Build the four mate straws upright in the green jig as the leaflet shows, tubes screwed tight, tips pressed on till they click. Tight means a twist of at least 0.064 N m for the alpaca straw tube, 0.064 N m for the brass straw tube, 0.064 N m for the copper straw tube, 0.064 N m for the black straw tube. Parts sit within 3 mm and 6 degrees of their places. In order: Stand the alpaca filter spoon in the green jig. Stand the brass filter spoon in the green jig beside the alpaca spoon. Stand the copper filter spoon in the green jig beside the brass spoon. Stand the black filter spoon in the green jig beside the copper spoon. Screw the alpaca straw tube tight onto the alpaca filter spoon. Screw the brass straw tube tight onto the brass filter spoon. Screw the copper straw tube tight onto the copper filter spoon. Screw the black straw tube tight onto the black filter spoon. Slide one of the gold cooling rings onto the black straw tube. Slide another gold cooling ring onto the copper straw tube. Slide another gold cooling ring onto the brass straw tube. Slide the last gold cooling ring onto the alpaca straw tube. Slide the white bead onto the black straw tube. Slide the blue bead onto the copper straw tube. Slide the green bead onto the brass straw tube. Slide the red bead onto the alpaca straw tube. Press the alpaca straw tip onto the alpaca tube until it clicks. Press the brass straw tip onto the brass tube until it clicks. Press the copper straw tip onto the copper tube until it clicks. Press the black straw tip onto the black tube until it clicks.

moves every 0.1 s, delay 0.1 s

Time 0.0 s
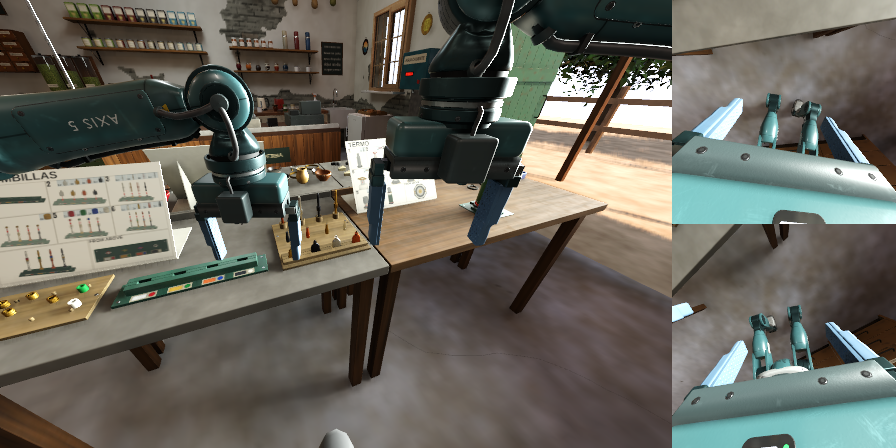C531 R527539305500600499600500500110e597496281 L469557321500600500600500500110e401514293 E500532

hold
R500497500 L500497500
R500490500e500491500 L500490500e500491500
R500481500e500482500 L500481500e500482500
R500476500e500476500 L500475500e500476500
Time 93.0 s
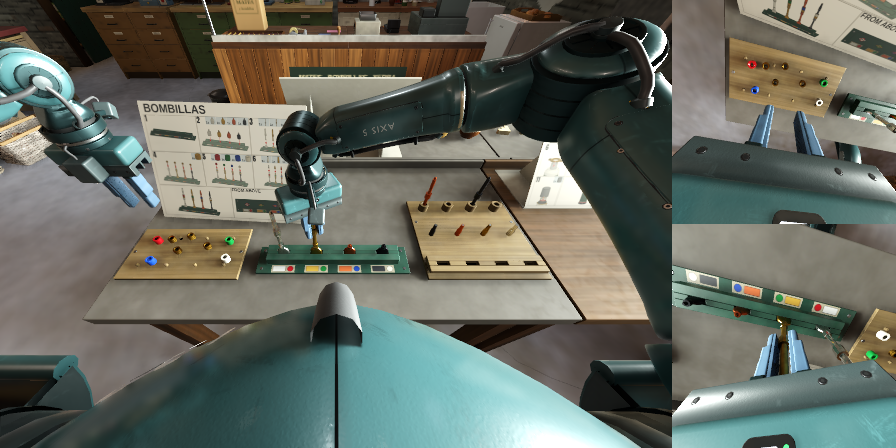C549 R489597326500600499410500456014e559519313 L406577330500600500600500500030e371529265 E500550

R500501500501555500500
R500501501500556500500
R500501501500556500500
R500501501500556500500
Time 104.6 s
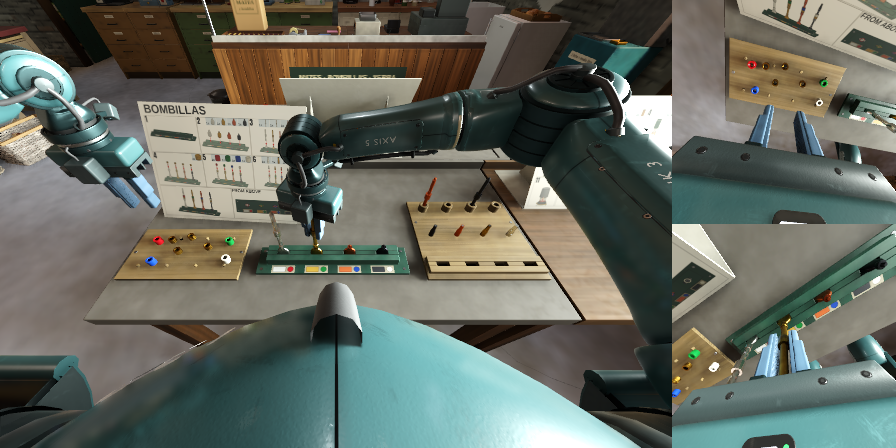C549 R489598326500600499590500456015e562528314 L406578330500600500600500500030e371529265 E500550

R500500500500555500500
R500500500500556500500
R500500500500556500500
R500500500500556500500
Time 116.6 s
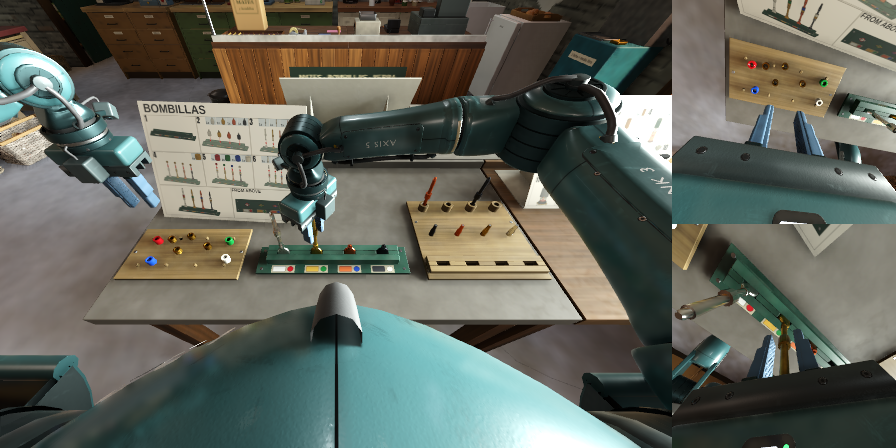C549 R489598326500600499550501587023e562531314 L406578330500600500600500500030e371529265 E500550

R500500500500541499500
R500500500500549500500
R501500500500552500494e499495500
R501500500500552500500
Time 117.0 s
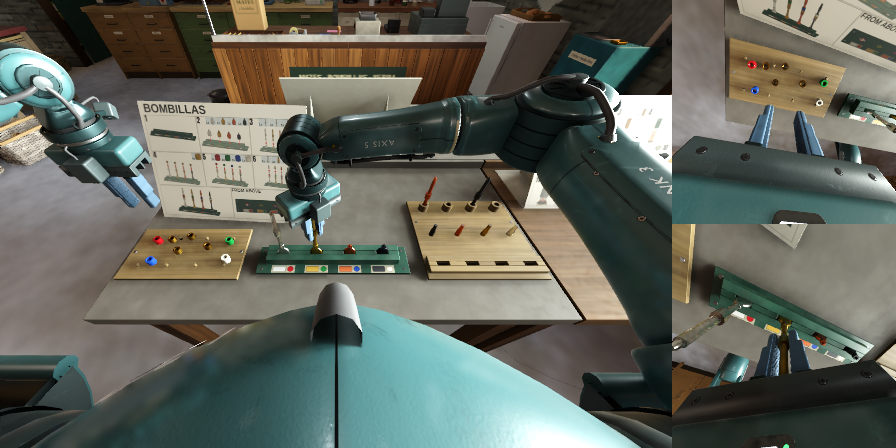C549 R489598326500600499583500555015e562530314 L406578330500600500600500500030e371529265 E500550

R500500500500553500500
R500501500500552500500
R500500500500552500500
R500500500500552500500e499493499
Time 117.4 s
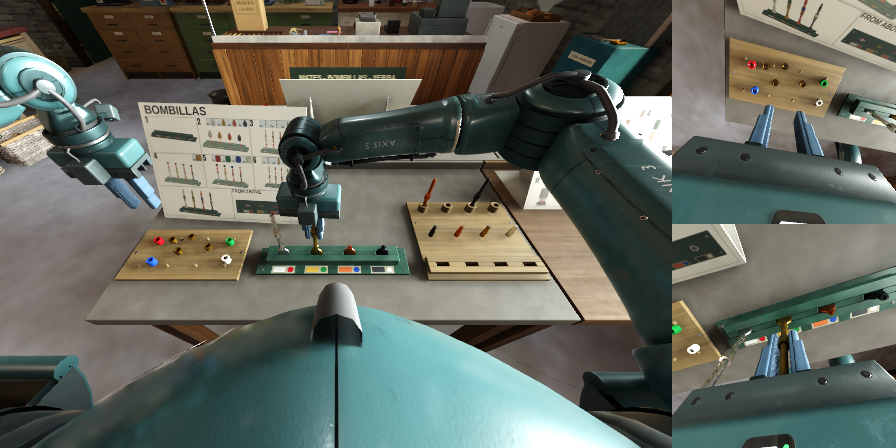C549 R489599326500600499599500484014e562530314 L406578330500600500600500500030e371529265 E500550

R500500500500552500500
R500500500500552500500
R500500500500552500500
R500500500500552500500
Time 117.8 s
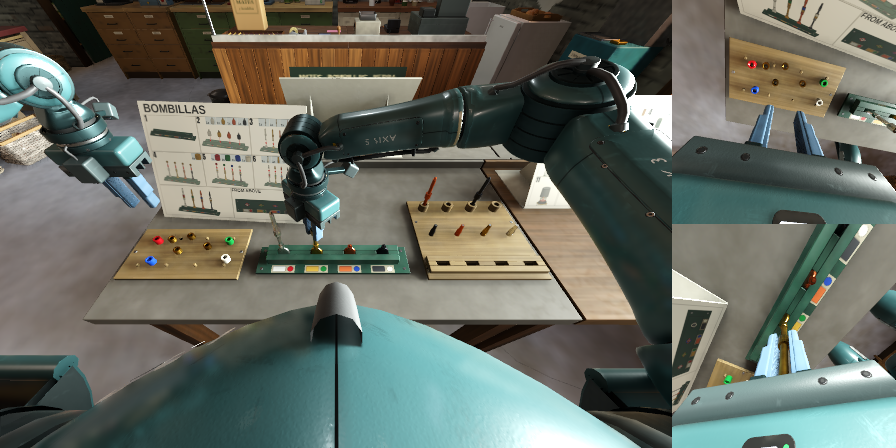C549 R489598326500600499562499421014e562527314 L406578330500600500600500500030e371529265 E500550

R500500500500552500500
R500500500500552500500
R500500500500552500500
R500500499500551500500
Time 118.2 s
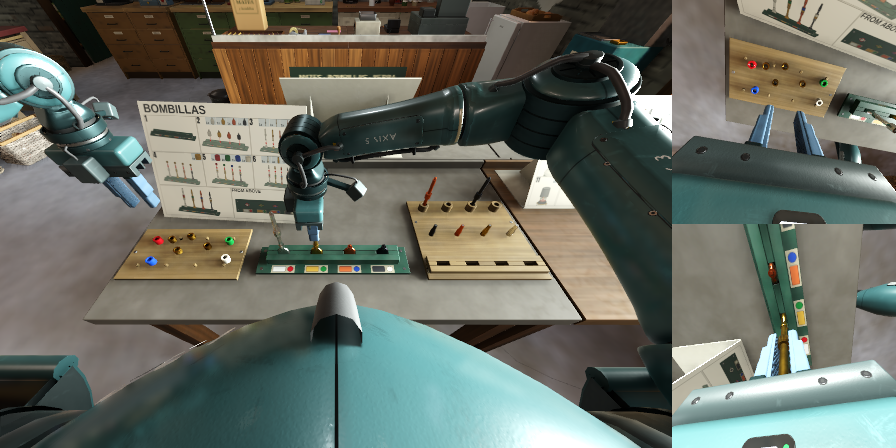C549 R489598326500600499492499400014e561525314 L406578330500600500600500500030e371529265 E500550

R499500499500547500500e497493499
R499500500500540500500
R499500500500524500500
R500500500
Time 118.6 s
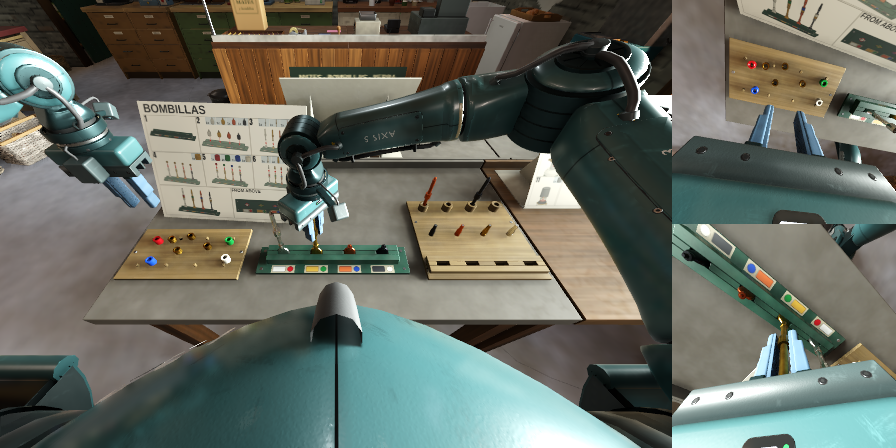C549 R489598326500600499437500422014e560523313 L406578330500600500600500500030e371529265 E500550

hold
hold
R500500500500510500500
R500500500500520500500
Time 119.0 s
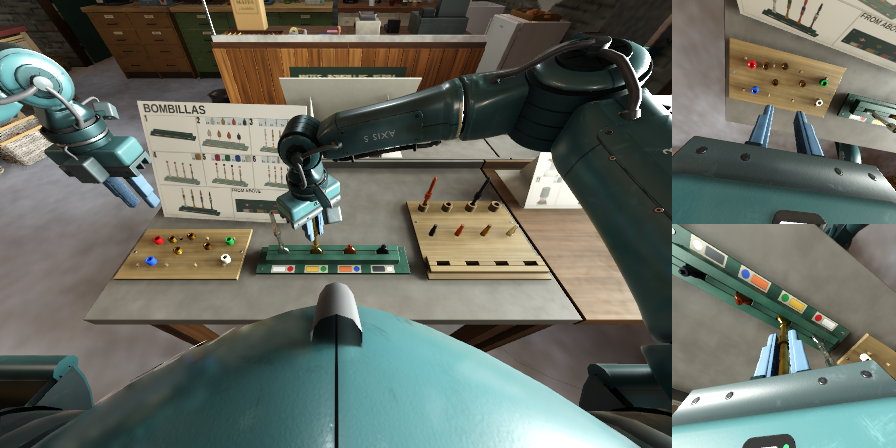C549 R489598326500600499427500432014e560523313 L406578330500600500600500500030e371529265 E500550

R500500500500527500500
R500500500500531500500
R500500500500532500500
R500500500500490500500
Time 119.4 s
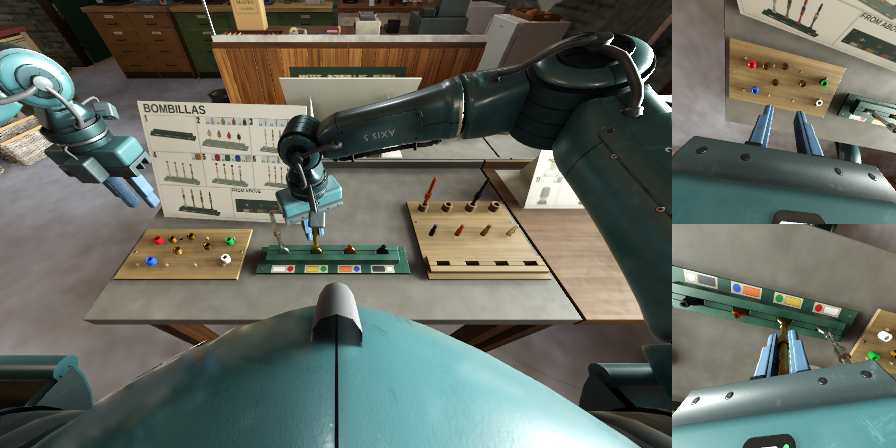C549 R489598326500600499408500461014e560522313 L406578330500600500600500500030e371529265 E500550

hold
R500500500500487500500
R500500500
hold
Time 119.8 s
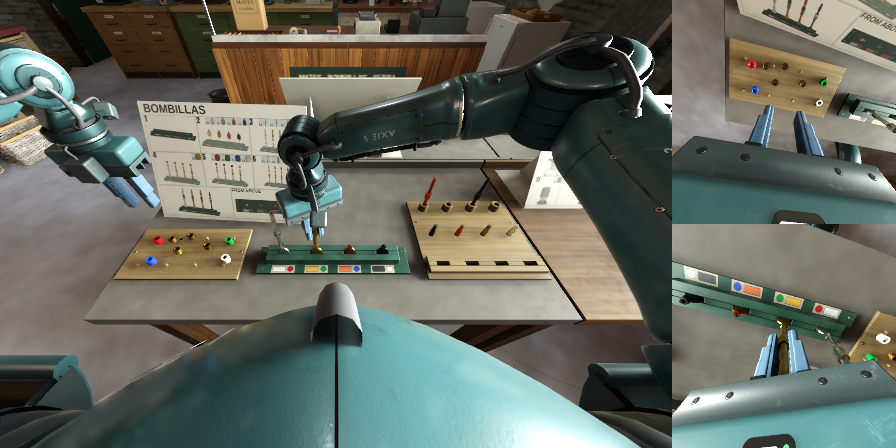C549 R489598326500600499412500453015e560522313 L406578330500600500600500500030e371529265 E500550

R500500500500503500500
R500500500500511500500
R500500500500517500500
R500500500500520500500
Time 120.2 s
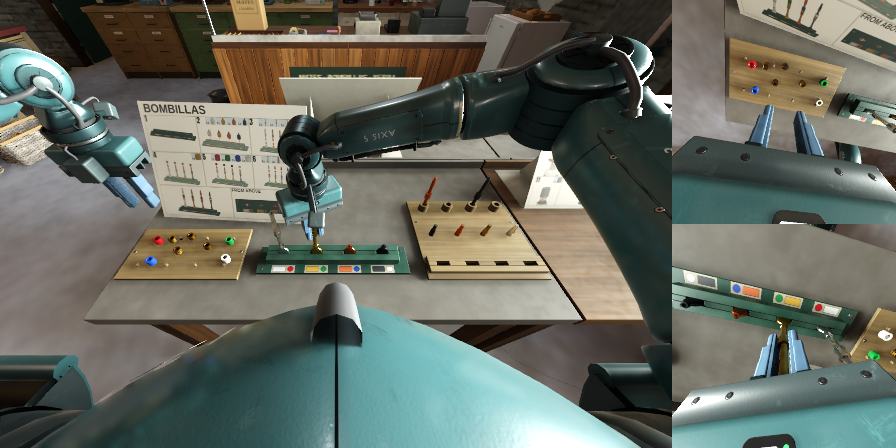C549 R489598326500600499410500457015e560522313 L406578330500600500600500500030e371529265 E500550

R500500500500518500500
R500500500500510500500
hold
hold
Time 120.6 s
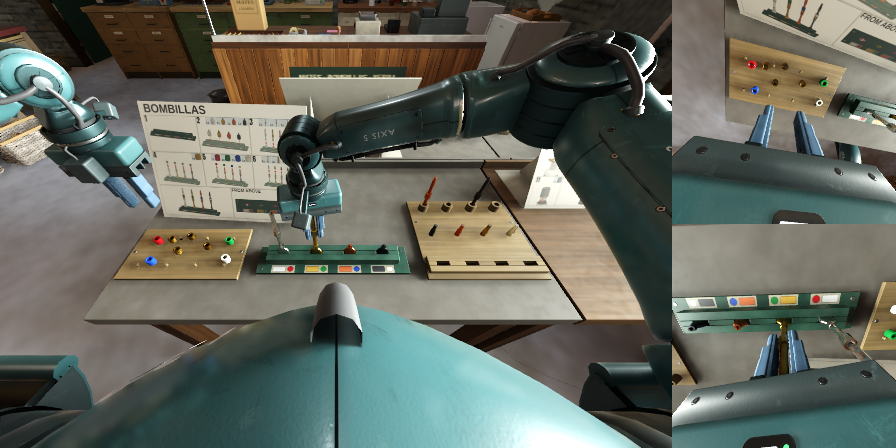C549 R489598326500600499402500481015e560522313 L406578330500600500600500500030e371529265 E500550

R500500500500495500500
R500500500500490500500
R500500500500487500500
R500500500500488500500
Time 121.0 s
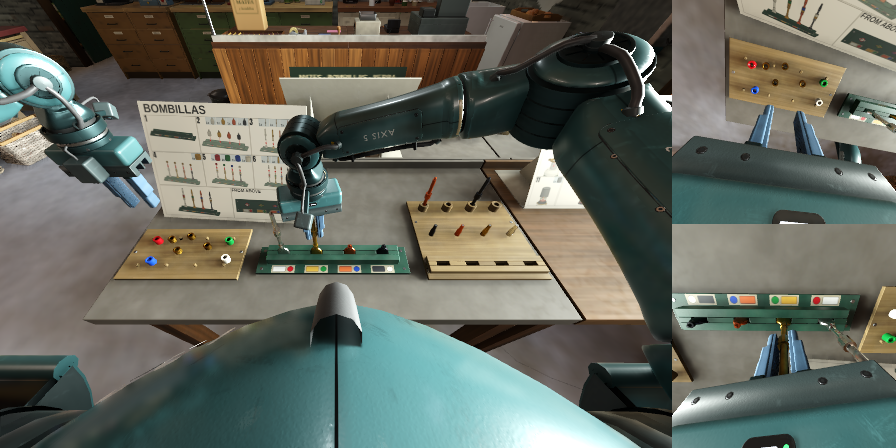C549 R489598326500600499403500474015e560522313 L406578330500600500600500500030e371529265 E500550

R500500500500492500500
hold
hold
R500500500500500500513
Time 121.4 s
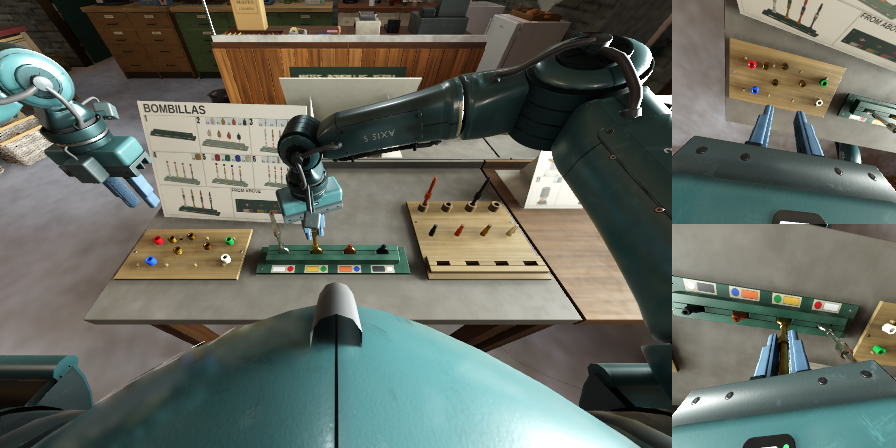C549 R489598326500600499407500463015e560522313 L406578330500600500600500500030e371529265 E500550

hold
hold
hold
hold
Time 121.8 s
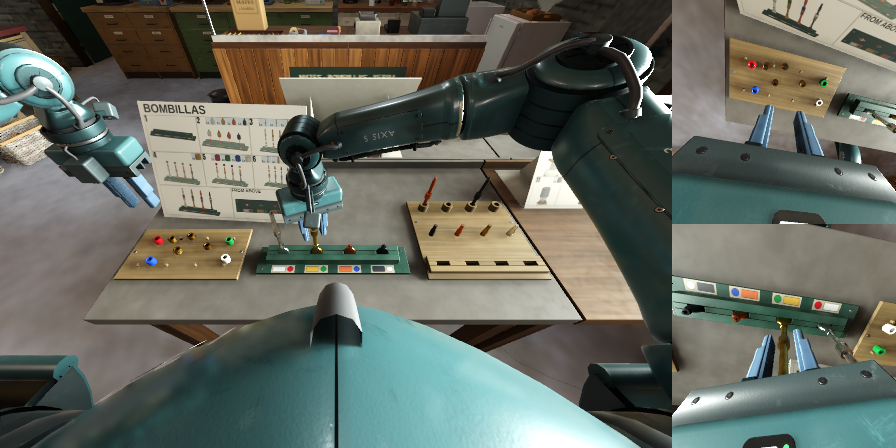C549 R489598326500600499407500463028e560522313 L406578330500600500600500500030e371529265 E500550

hold
R500486500
R500470500
R500455500
R501449499500499500500
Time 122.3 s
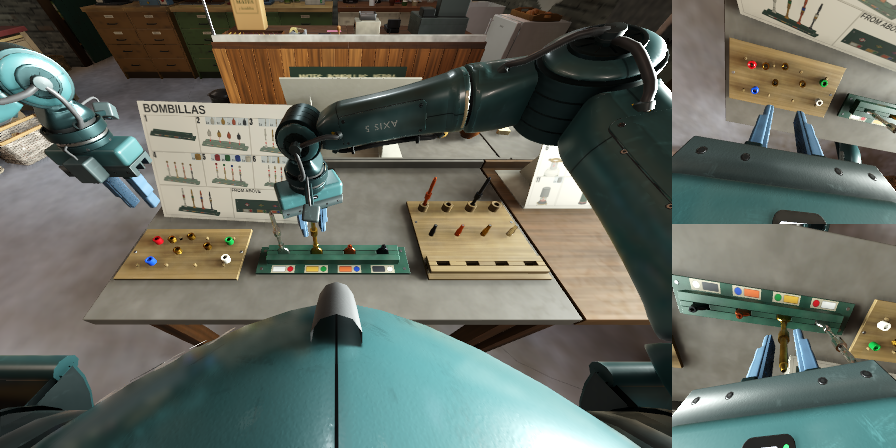C549 R489593326500600500407500463028e561519313 L406578330500600500600500500030e371529265 E500550

R504451501500491500500
R509459505500481500500
R523472513500469499500
R537483520500461499500e530499496
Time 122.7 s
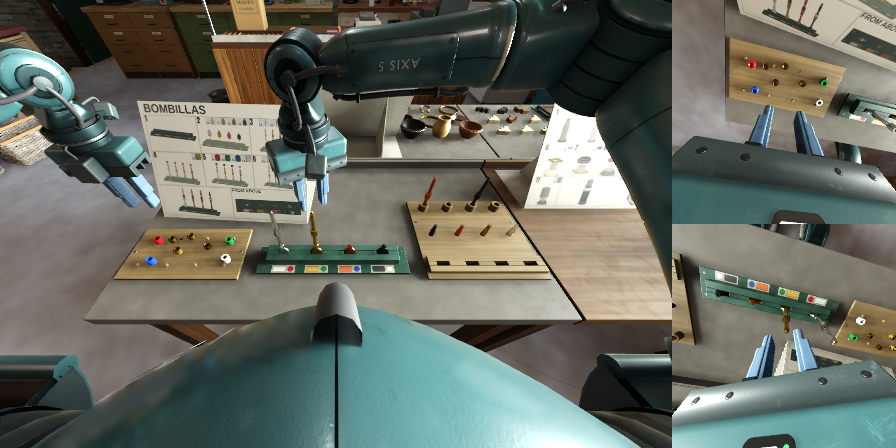C549 R491573327500600500413500452028e564511310 L406578330500600500600500500030e371529265 E500550

R547495525500455500500e538507496
R550503527500451500500e539513495
R550509527500450499500e535517495
R549511527500451499500e533516493
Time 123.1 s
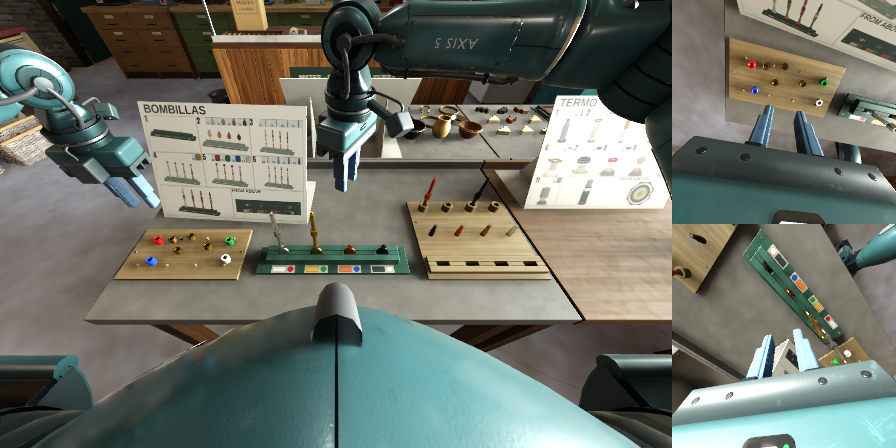C549 R506569335500600500449500414028e578514308 L406578330500600500600500500030e371529265 E500550

R549513527500451500500
R550516527500450500500
R550517527500450499500
R548518527500450499500
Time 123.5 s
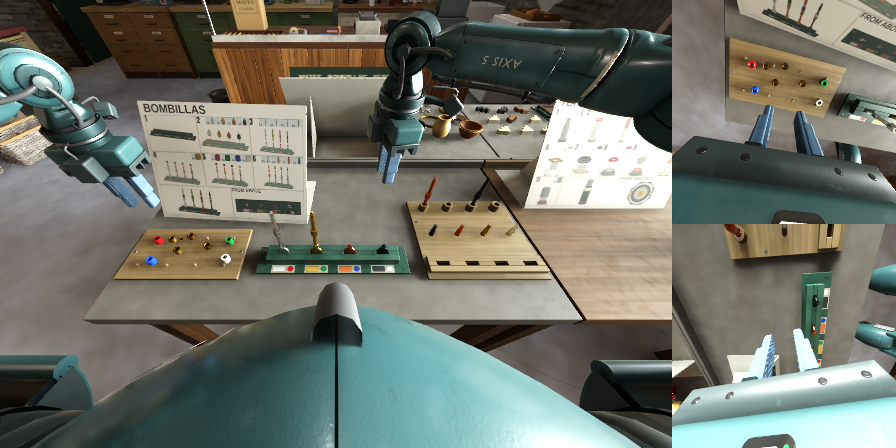C549 R526574346499600500517500401028e592521305 L406577330500600500600500500030e371529265 E500550

R547518526500450499500
R548519526500450500500
R547519526500451500500
R545519524500453499500
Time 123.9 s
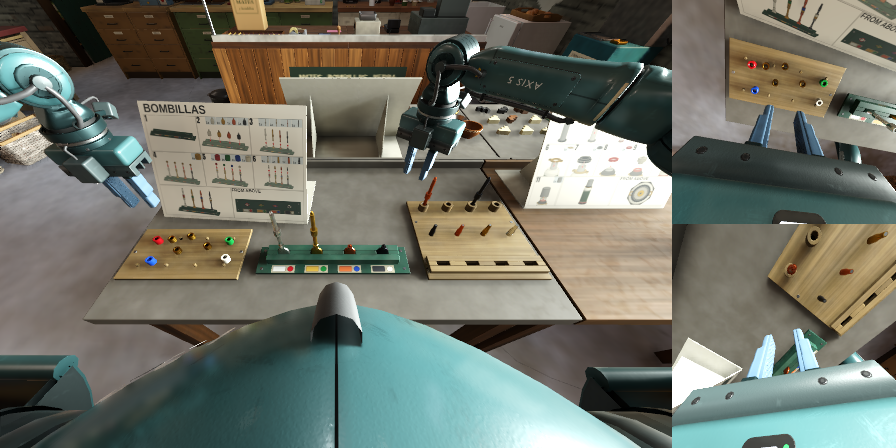C549 R549583358499600499582500443028e599527302 L406577330500600500600500500030e371529265 E500550

R536516519501462499500e504507499
R526512514501472500500e502504500
R513506508500485500500e499501501
hold
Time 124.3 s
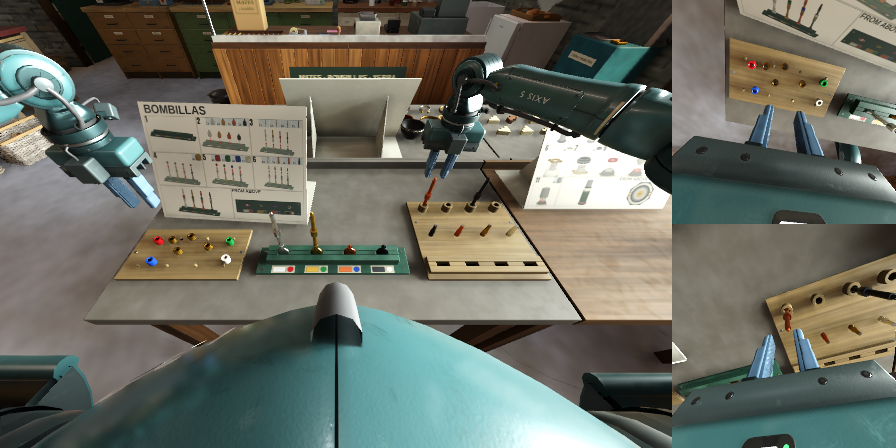C549 R565590366499600499600500495028e601532301 L406578330500600500600500500030e371529265 E500550

hold
hold
hold
R500505499
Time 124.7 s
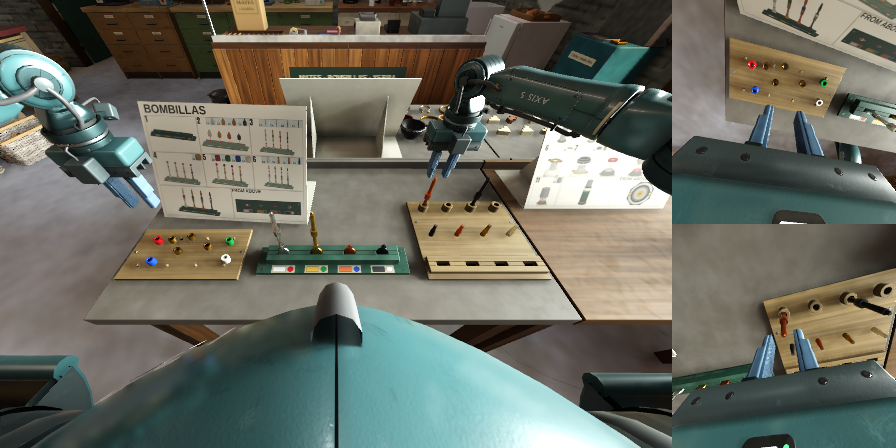C549 R566590367500600499600500499028e601531301 L406578330500600500600500500030e371529265 E500550

R499511499501500500500
R500518499
R500522500
R500523500
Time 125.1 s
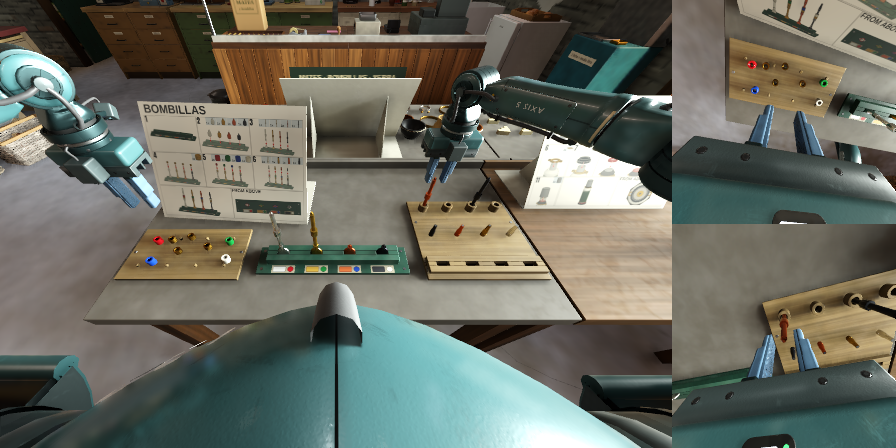C549 R566595366500600500600500499028e602533301 L406578330500600500600500500030e371529265 E500550

R499523501
R500523500
R500522500
R500519500
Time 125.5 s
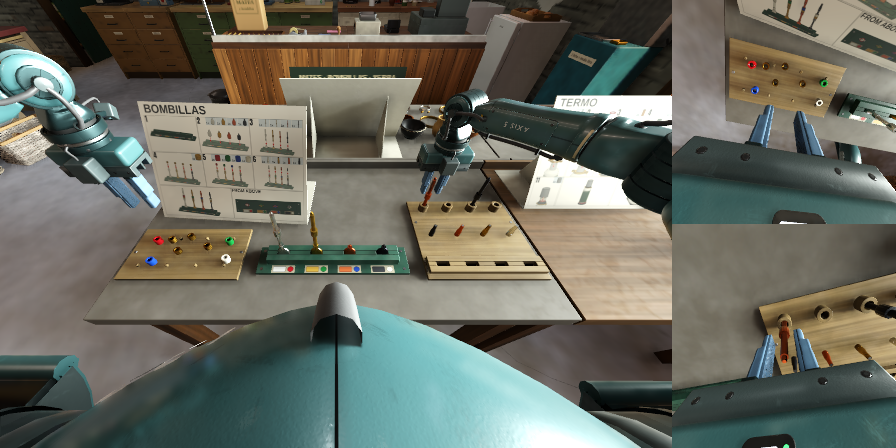C549 R565604366500600499600500499028e601538301 L406578330500600500600500500030e371529265 E500550

R500515500
R500509500
hold
hold
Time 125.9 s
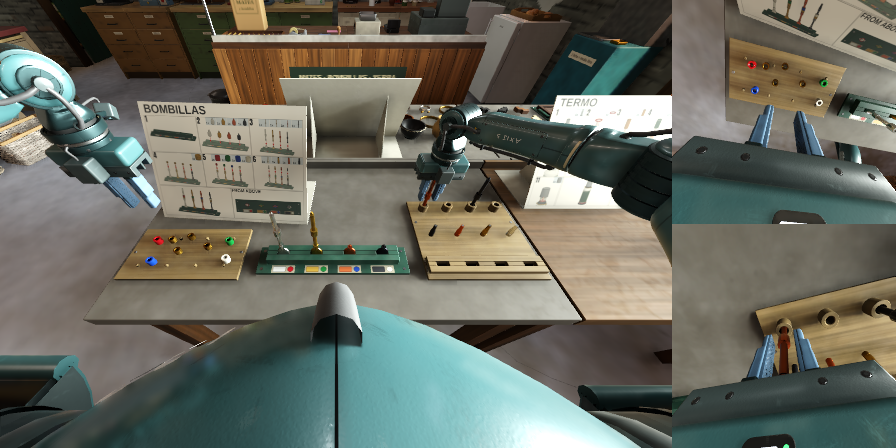C549 R565610366500600500600500499028e600540302 L406578330500600500600500500030e371529265 E500550

hold
R500500500500500500482
hold
hold
hold
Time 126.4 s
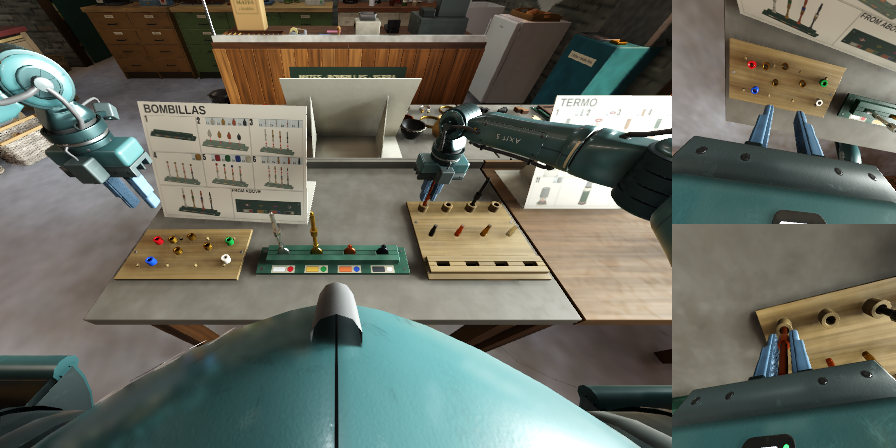C549 R565610366500600500600500499015e600540302 L406578330500600500600500500030e371529265 E500550

hold
hold
R500500500500500500493
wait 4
R500487500
R500474499
R497463498
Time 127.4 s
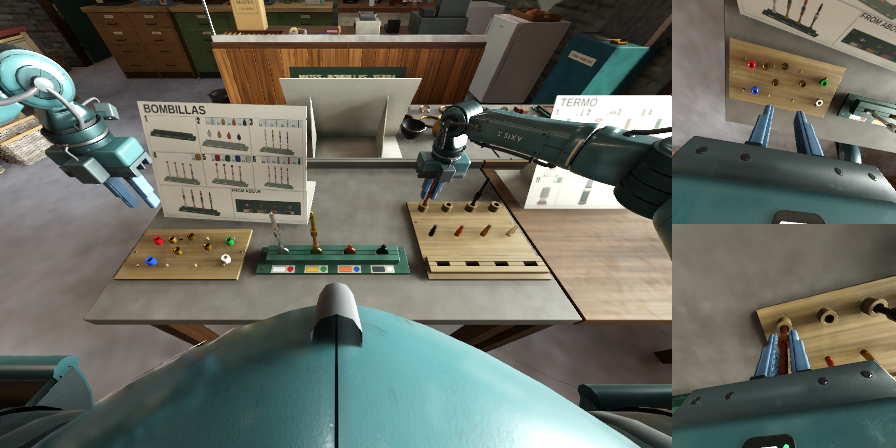C549 R565607366500600500600500499015e601540301 L406578330500600500600500500030e371529265 E500550

R492463493
R481466486
R470472478
R463481473
